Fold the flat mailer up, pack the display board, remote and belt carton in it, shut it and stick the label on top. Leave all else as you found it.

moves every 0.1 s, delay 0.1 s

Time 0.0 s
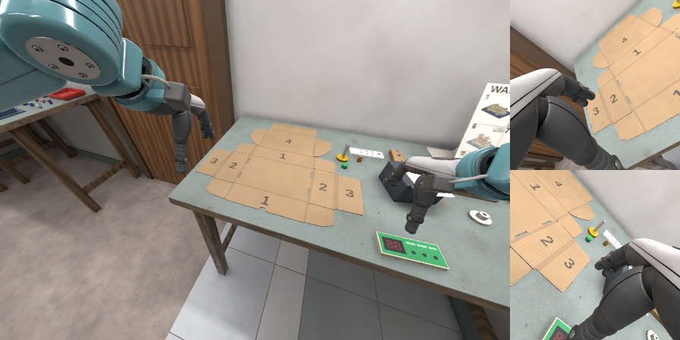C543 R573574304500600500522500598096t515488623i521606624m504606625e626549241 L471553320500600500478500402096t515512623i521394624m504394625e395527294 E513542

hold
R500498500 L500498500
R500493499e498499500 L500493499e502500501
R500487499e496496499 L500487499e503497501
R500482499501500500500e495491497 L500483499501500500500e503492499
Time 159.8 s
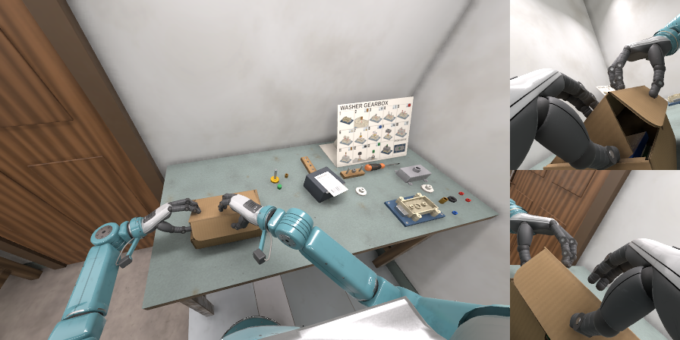C546 R479624319449584518442451565047t516515624i521577626m504577625e576614257 L449631319582555515460575447052t514487624i521420626m505419625e420611236 E488545

R499510508 L501503500493500505500t501494500i500503499m499503500
R500507501t497502500 L502503499490500507500t501491499i500504499m499504499
R501506498t496503500 L503502499489499508500t501495500i500503500m500502500
R501505498 L503503499489500508500t500504500i500499500m500499500
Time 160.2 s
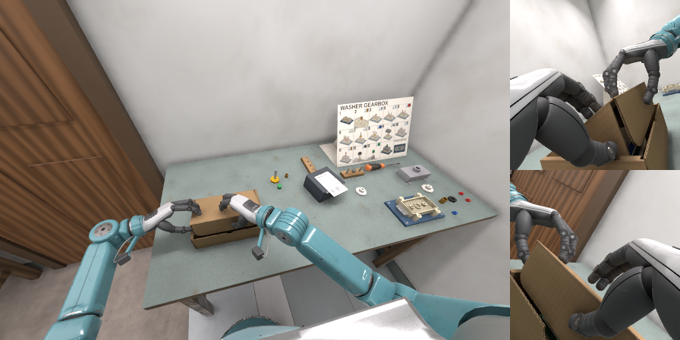C546 R479627320449584518442451565048t517514625i521577626m504577625e576614257 L450632318577563508454563438043t515480624i521423625m504421625e418611234 E488545

R501504498t496504500 L503504499488500509500t500507501
R506497496500501499500t496505500 L503503499488500510500t500509501i500494501m500497501
R518484491499502498500 L503502498488499512500t500507500i500494500m499497500
R530480491498504495500t499505499 L502500497488499514500t500504500i500496500m499497501
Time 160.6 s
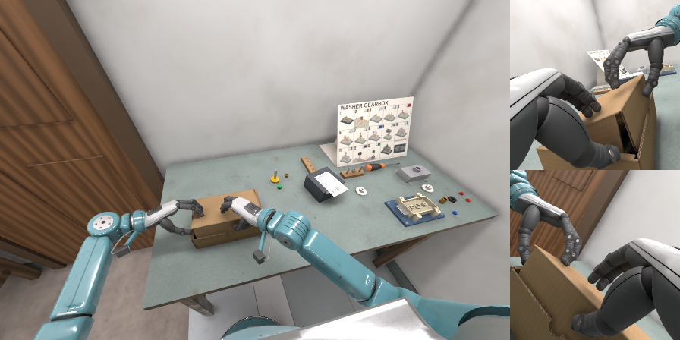C546 R481627319450585518442452566046t513516625i521577626m504577625e577614255 L450633317569573498448548429055t515488625i521419626m505417625e416610234 E488545

R538489499497507491500t501500500 L502499497489499516500
R542498506496510489500t502498500 L502500497489498516500
R543501510496511488500 L502500497488498515500m500502500
R543502510496510487500 L502500497488499515500
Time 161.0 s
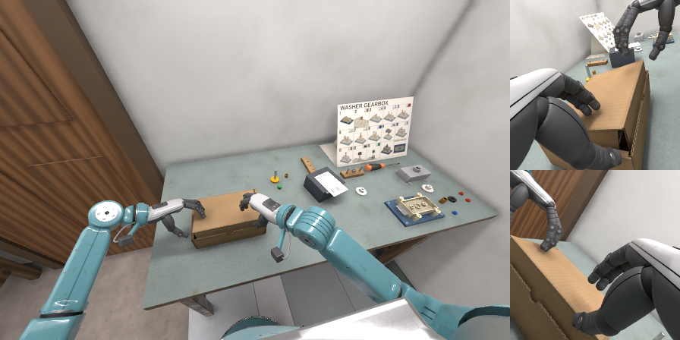C546 R500623319466592520446464576045t514517625i521577626m504577625e586611252 L450633315549586485441520421061t515490624i521416625m504412626e410607235 E488545

R543502510495510487500 L502499498489499515500m500505499
R543501510495511487500 L503501498489499515500t500503500i500496500m500501500
R543501510495511487500 L504503496489499515500
R535501508497508490500 L504505494489499515500
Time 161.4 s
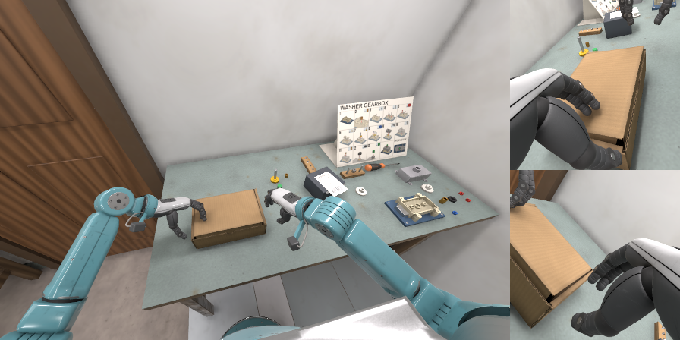C546 R517624323484597517452477585046t515517624i521577626m504577625e590609254 L451633314532591473441497419063t515492624i521414625m504413625e409605240 E488545

R518501504498504495500 L505506494489499516500
R505501501 L504506495491499513500
R500500501
L500504497498500502500m500499500
